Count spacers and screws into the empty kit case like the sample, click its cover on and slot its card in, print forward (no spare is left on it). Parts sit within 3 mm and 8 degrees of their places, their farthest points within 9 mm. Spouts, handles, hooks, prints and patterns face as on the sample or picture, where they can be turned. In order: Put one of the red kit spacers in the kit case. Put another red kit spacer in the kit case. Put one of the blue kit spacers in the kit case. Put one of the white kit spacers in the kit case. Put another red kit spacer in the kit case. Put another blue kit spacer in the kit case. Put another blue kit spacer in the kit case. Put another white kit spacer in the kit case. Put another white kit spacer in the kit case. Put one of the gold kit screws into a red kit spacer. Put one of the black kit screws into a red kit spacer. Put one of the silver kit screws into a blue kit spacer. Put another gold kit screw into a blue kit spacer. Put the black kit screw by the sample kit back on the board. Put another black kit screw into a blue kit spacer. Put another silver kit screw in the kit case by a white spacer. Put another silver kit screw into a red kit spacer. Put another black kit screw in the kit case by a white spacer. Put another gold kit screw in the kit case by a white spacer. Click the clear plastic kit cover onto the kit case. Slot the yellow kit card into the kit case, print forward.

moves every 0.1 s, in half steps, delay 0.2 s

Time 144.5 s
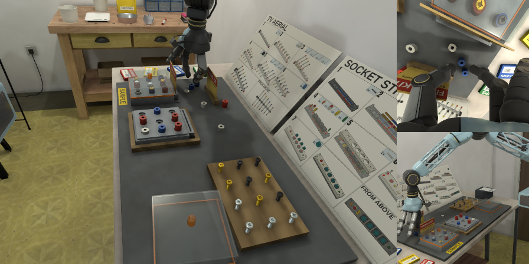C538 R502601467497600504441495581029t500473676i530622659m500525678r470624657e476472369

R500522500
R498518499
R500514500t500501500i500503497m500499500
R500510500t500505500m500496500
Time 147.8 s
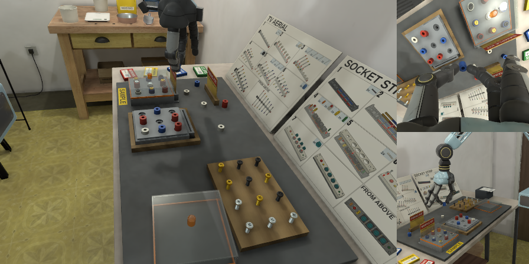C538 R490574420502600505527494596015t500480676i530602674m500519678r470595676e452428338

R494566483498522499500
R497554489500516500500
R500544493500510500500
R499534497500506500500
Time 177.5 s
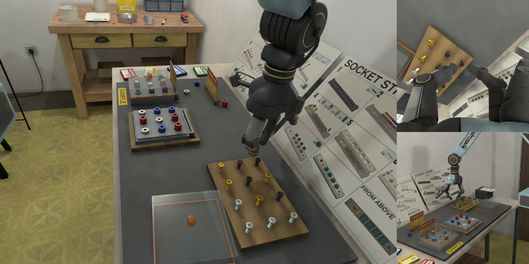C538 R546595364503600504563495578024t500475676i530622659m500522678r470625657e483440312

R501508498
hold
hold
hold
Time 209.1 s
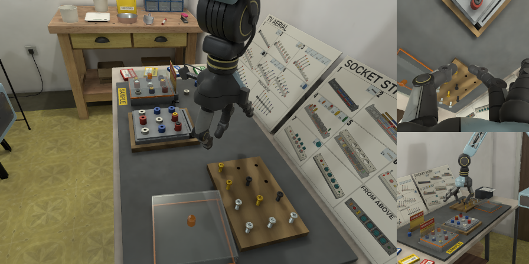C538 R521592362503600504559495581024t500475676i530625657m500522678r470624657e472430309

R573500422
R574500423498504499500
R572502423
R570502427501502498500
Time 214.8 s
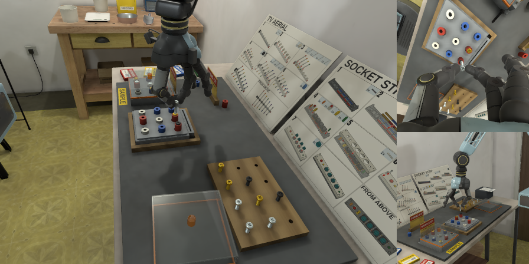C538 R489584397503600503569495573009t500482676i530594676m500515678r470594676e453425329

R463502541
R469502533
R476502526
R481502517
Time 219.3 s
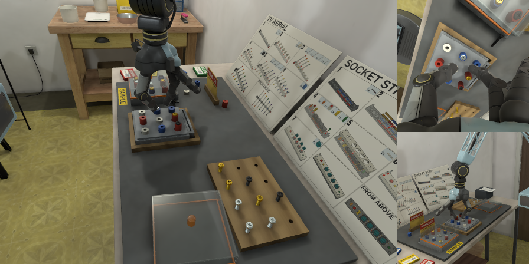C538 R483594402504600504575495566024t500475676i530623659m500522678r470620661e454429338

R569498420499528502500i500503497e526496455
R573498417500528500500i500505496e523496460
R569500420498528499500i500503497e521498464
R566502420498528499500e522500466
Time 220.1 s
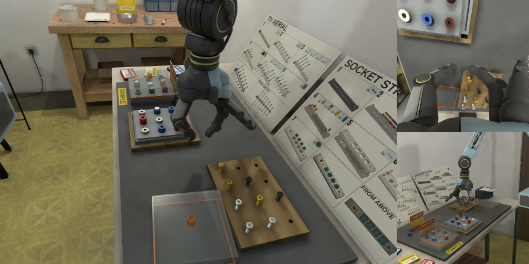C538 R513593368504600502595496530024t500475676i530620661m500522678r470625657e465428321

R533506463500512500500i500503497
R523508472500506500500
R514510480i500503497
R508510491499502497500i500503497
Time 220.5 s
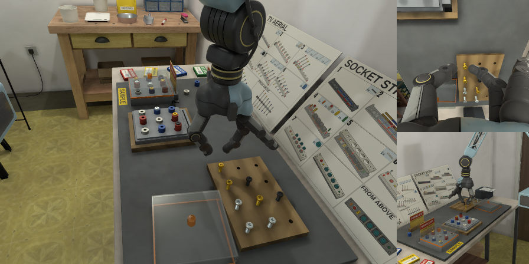C538 R522595358504600501598496520024t500475676i530619662m500522678r470625657e469430317

R505508496i500503497
R501504498500500500500
hold
hold
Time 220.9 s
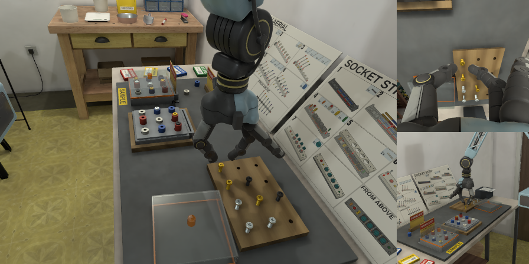C538 R523597356505600501598495519024t500475676i530616664m500522678r470625657e470431318

Ri500506495
hold
R500506500
R500514500i500505496
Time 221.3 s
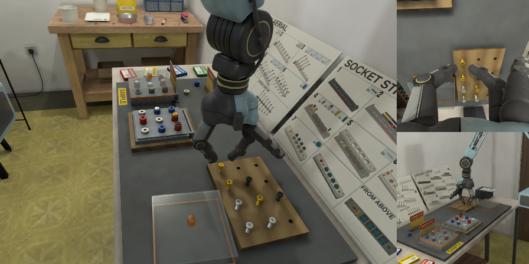C538 R523597356504600501598495519024t500475676i530617663m500522678r470625657e470431318

R500520500i500505496
R500522500i500505496
R500520500i500504496
R500514500t500502500m500498500
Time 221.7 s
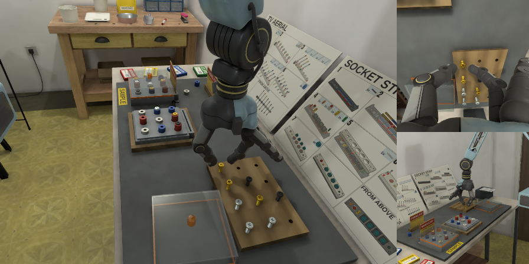C538 R523601356504600501598496519024t500475676i530622659m500522678r470625657e472433319

R498508499t500505500m500495500
R498506499t500505500m500495500
Rt500505500m500495500
Rt500505500m500494500
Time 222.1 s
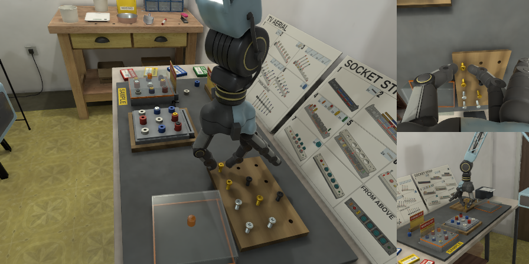C538 R523603356504600501598495519017t500479676i530621660m500519678r470625657e473434320

Rt500505500m500495500
Rt500501499m500498499
Rt500503498i500503498m500494497r500499501
Rt500506497i500499501m500489495r500495504
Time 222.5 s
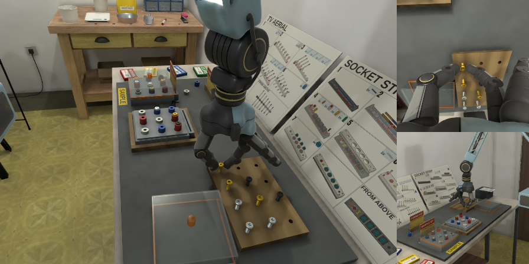C538 R523603356504600501598495519011t500482676i530621661m500516679r470625657e473434320

Rt500507497i500494505m500488495r500492506
Ri500492506r500493506
Rt500507498i500491507r500492506
R501490498i500493505r500492506
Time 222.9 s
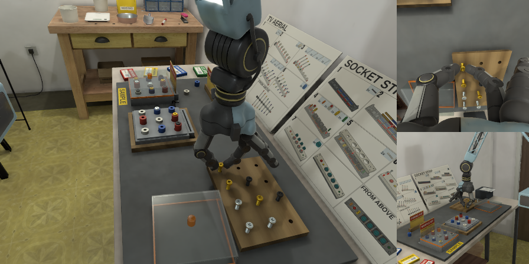C538 R523603356504600501598495519010t500482675i530617664m500515678r470618662e473434320

R500476500i500492505r500492506
R496454502500506500500r500492505
R489436507500512500500i500494503r500492505
R472432521500522500500i500494503
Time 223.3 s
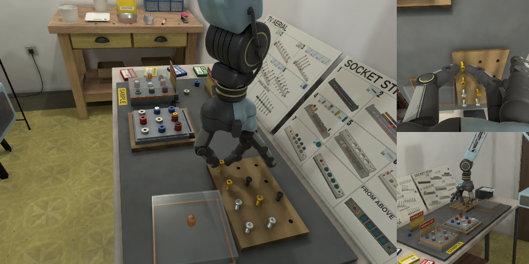C538 R523598357505600501598495517010t500482676i530607671m500515678r470609669e470431319

R455440534500530500500i500493504r500494503
R442458550499534502500i500493503
R434474554499534502500
R429486556500534500500i500496502r500496502
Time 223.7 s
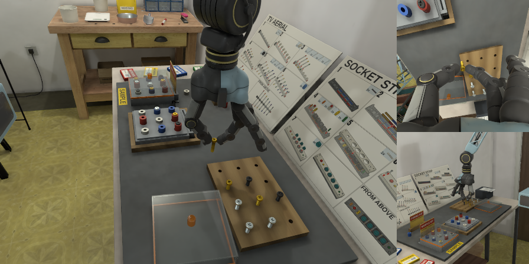C538 R514585364505600500600495496010t500482676i530599674m500515678r470601674e456424321

R429494556500534500500
R431498555499532502500
R436502551499528502500t500507497i500498501r500497501
R445502544500526500500
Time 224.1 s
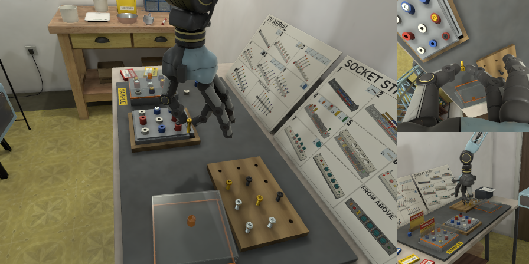C538 R498583376504600499596495471010t500482676i530596676m500515678r470598675e446421329

R451500537500522500500
R462502529500516500500
R470502524500512500500
R477504519502508501500
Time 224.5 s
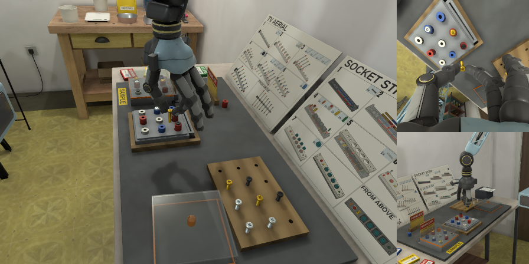C538 R488584384504600498589495455009t500482675i530595677m500515678r470595676e439421335

R483504513502504501500
R490504506
R494502503
R496502502
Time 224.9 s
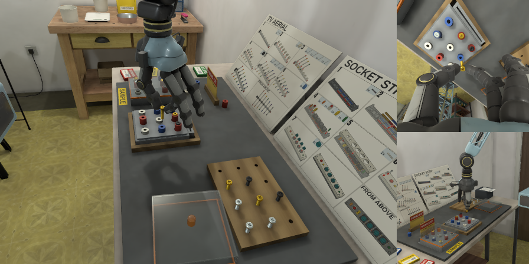C538 R484585387504600498587496451009t500482675i530595677m500515678r470595676e438421337

hold
hold
hold
R503506499
R505514499
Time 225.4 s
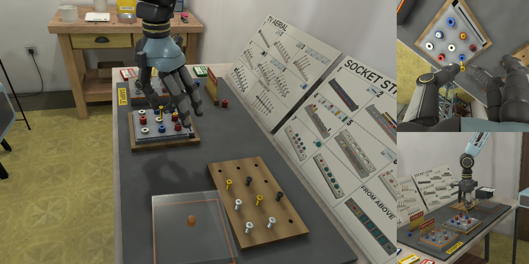C538 R483585387504600498587496452009t500482675i530595677m500515678r470595676e438422337

R504520498
R501520498
R500518500
R500514500
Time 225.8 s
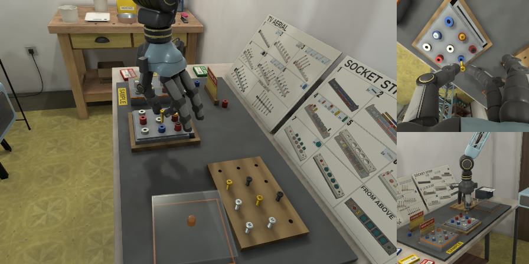C538 R484589387504600498587496452009t500482675i530595677m500515678r470595676e440423340

R500512500
R500508500
R500506500
R500504500
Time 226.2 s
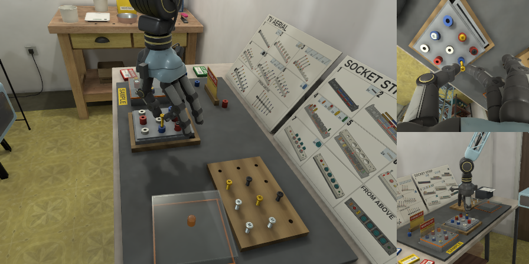C538 R484592387504600498587496452009t500482675i530595677m500515678r470595676e441425342

hold
hold
R498508499
R496516500
R496520500
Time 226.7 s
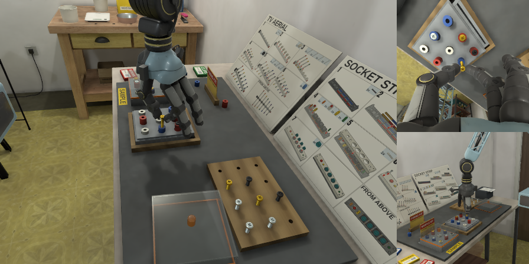C538 R484592387504600498587496452009t500482675i530595677m500515678r470595676e442425342

R498520499t500505498m500492497e513512510
R501520498t500502499m500497499e513512510
R501518498t500499500m500501500e510510510
R498512499e507506508
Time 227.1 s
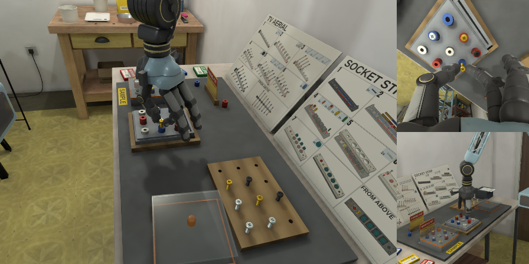C538 R483597387504600498587496452010t500482675i530595677m500515678r470595676e444428345

R498506499t500499500e504504505
R500502500t500499500m500501500e501502503
Rt500497500m500503500e500502500
Rt500494500i500510495m500506500r500510495
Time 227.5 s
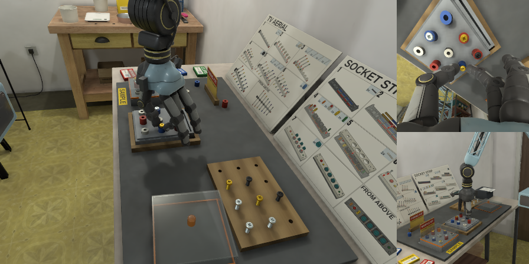C538 R483599387504600498587496452013t500481676i530595677m500517678r470595676e445429346

Rt500495500i500517491m500505500r500519490
Rt500497500i500521487m500503500r500520488
R500492500i500519487r500515490
R500480500
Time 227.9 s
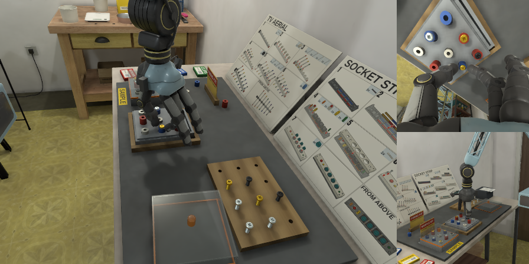C538 R483599387504600498587496452023t500476676i530607671m500522678r470609669e445429346

R499468506500494500500i500508493r500507495
R500460521501484498500i500504496r500505496
R502464536504474498500i500503497r500505496
R504474549505466499500r500505496
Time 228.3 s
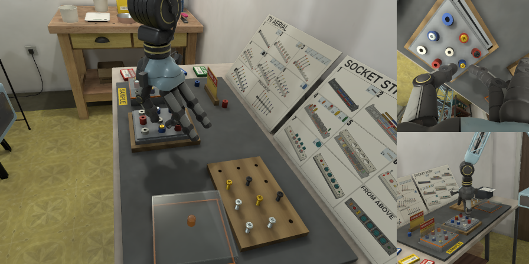C538 R483594388504600499589496455023t500476676i530621660m500522678r470619662e442426343

R505484556505464499500r500504496
R506492559505464499500i500505496
R503496559507464500500
R505498560507464500500
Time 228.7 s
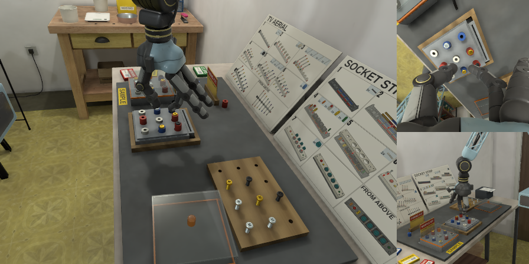C538 R484589400506600504597495478023t500476676i530621660m500522678r470623658e444426342

R506498559507466500500i500501499
R504500558507466500500
R505500551506468501500
R505502544506472501500
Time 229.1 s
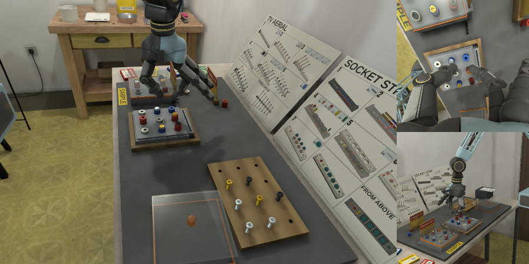C538 R485589413504599509600495505023t500476676i530625657m500522678r470625657e449429343

R503502539506478501500
R503500532504482500500
R502502524504486500500
R501502522503492502500
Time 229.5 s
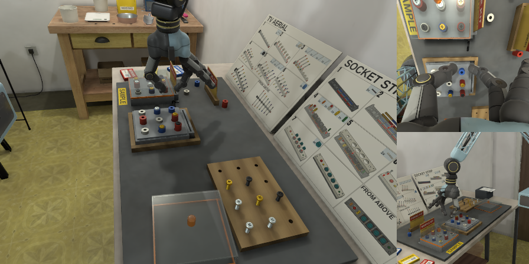C538 R485589423501599513597495525023t500476676i530625657m500522678r470625657e455433344

R502504517502496501500
R500504512
R499504506
hold
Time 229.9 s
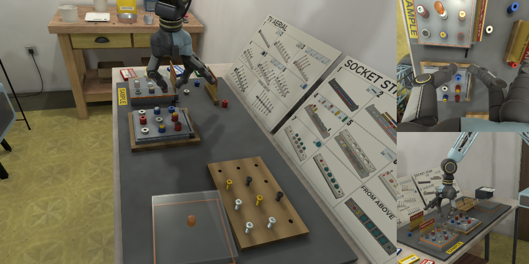C538 R486590427500599515595495531023t500476676i530625657m500522678r470625657e457435346

hold
hold
Rt500499500m500501500
Rt500490504m500510503
Rt500468507m500532506
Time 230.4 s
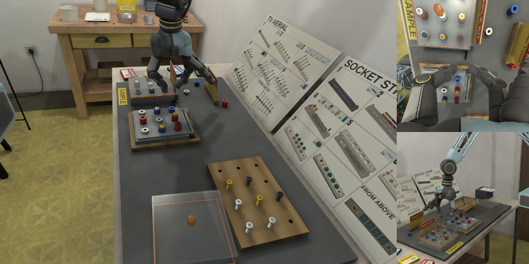C538 R486590428500599515595495531024t500476676i530625657m500522678r470625657e457435346

Rt500447504m500553503
Rt500442497m500556497
Rm500539494
Rt500476494
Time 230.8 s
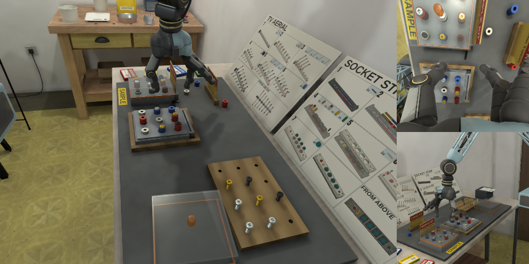C538 R486590428500599515595495531117t500431682i530625657m500571683r470625657e457435346

Rt500489496
Rt500495498
Rt500500499m500499499
R500500500499500502500t500504499m500495499
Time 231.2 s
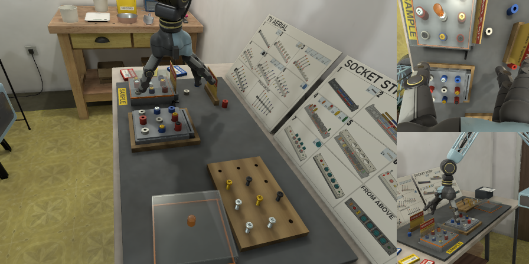C538 R486590428500599515595495531152t500408677i530625657m500590679r470625657e457435346

R502500501t500508500m500492500e513506494
Rt500509500m500491500e512504495
R503502499t500510500m500490500
R501504503t500509499m500490499
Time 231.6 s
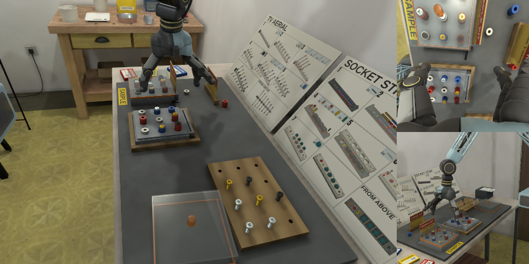C538 R486590428499599514595496531143t500416677i530625657m500581679r470625657e459436345

R502506504t500507499m500490499
R502504504t500506500m500490500
R502504504t500506500m500489500
R502506504t500507500m500489501
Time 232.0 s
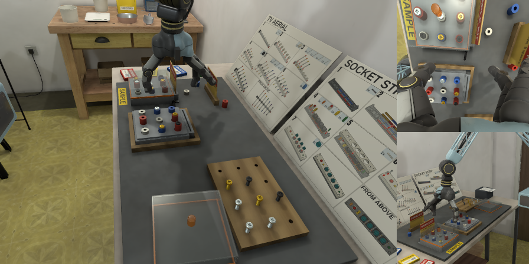C538 R487591428499599514595496531121t500425676i530625657m500569678r470625657e460437346

R504508505t500508499m500488500
R504508505t500508500m500488500
R502506504t500508500m500489500
R502508504t500509500m500489496
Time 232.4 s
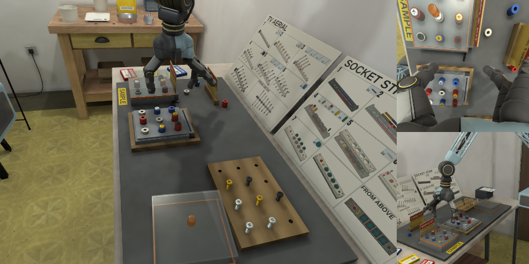C538 R487593430499599514595496531098t500433676i530625657m500555678r470625657e461438347

R502508504t500509500m500489491
R502510504t500510500m500489486
R503510502t500510500m500490486
R503510502t500509499m500490491
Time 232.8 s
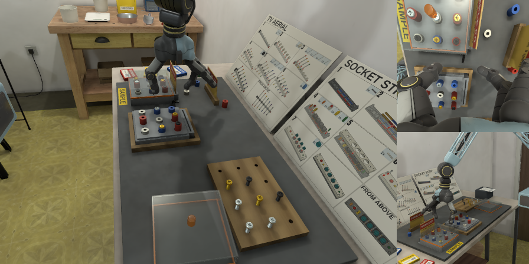C538 R488595431499599514595496531074t500442676i530625657m500540670r470625657e461440349

R503510502t500509494m500490495
R502510504t500510489m500490498
R501508503t500511485m500494499
R502510501t500511486m500495500
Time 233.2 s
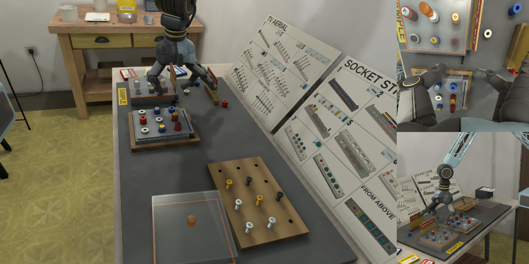C538 R488597431499599514595496531050t500455671i530625657m500527660r470625657e462441350

R500510500t500510491m500495500
R500510500t500508496
R500510500t500506500
R500510500t500506501
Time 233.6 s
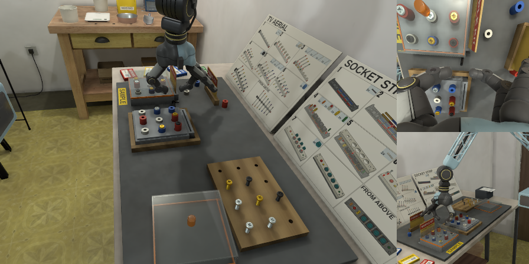C538 R489599431499599514595496531031t500468657i530625657m500521660r470625657e463442351

R500510500t500506501
R500510500t500505500
R500510500t500505500
R498510499t500500499m500499500
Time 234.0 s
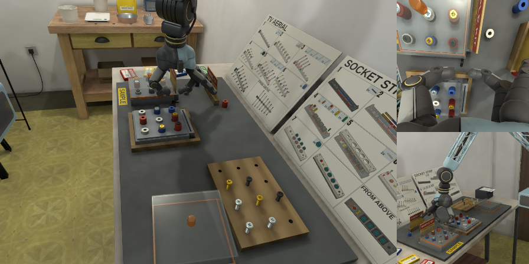C538 R489602432499599514595496531023t500474658i530625657m500520660r470625657e464444353

R498510499t500501499i500497502m500495499r500497503
R500510500t500502500i500500499m500500501r500501500
R500508500t500502500i500499500m500499500r500499501
R500508500i500502498m500502501r500501499
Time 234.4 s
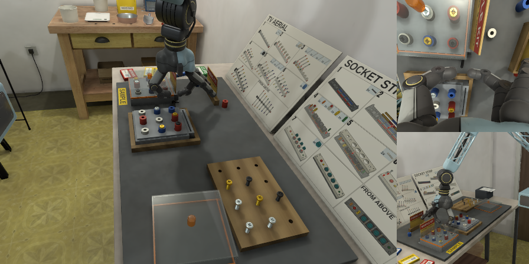C538 R488604432499599514595496531019t500476657i530622658m500518659r470624658e464445354

R501508498t500501500i500501500
R501508498r500503497
R501506498m500501500
R500506500
